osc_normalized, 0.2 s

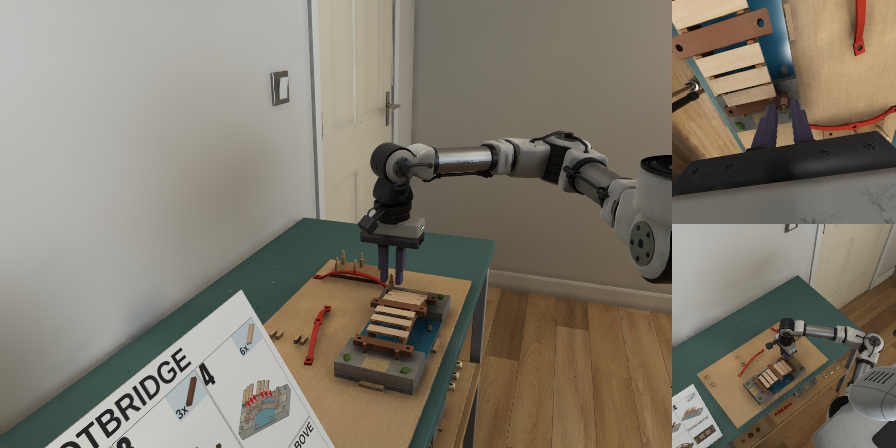R 674 -96 86, 0 0 -100, 100 -1 0, 19. Base. Camera 416 765 529, 37 -86 -35, -92 -39 -3

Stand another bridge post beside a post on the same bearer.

[0.005, -0.006, 0.122, 0.000, 0.000, 0.000, 0.61, 0.000, 0.000, 0.000]
